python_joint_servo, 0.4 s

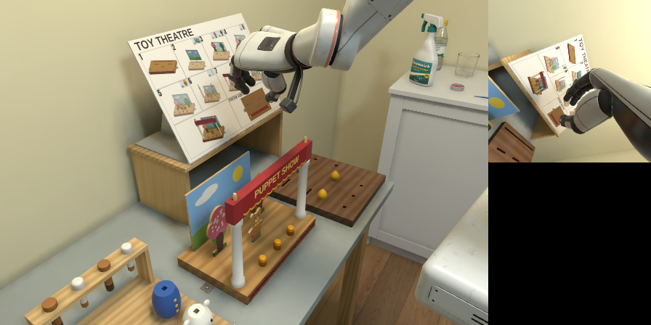R joints -15 3 133 63 -39 -64, 652 26 312, 45 -49 -75, 89 29 35, 36, tips 21 38 177, 34 95 178, 9 95 178, -14 57 94, -30 55 84. Torso joints 576. Base. Camera 73 630 610, 62 -60 -50, -70 -71 -2
arm.servo_j([-0.258, 0.058, 2.328, 1.103, -0.673, -1.124])
arm.gripper.move(0.036)
arm.move_thumb(0.021, 0.038, 0.177)
arm.move_index(0.034, 0.095, 0.178)
arm.move_middle(0.009, 0.095, 0.178)
arm.move_ring(-0.014, 0.057, 0.094)
arm.move_little(-0.030, 0.055, 0.084)
torso.move(0.576)
base.move(0.000, 0.000, 0.000)

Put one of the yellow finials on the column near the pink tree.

arm.servo_j([-0.061, 0.177, 2.287, 0.383, -0.743, -0.635])
arm.move_thumb(0.021, 0.038, 0.176)
arm.move_little(-0.030, 0.055, 0.085)
